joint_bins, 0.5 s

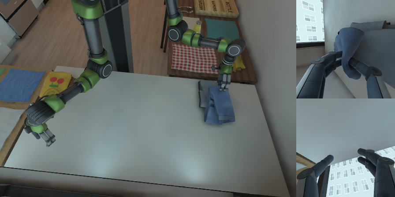R joints 80 0 106 -34 -80 -90, 121 -698 83, 17 -37 -91, 95 31 5, 59, tips 0 -39 146, 12 38 147, -12 37 146. L joints 4 19 87 8 -101 -57, 651 157 128, 44 -62 -65, -38 53 -76, 5, tips 0 11 143, 12 -12 146, -12 -11 145. Torso joints 647. Base. Camera 609 -499 838, -29 38 -88, 76 65 3

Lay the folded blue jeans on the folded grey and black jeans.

128 128 128 128 128 128 120 128 128 128 128 128 128 128 128 128 138 114 139 131 131 119 0 128 128 128 128 128 128 128 128 128 128 128 128 128
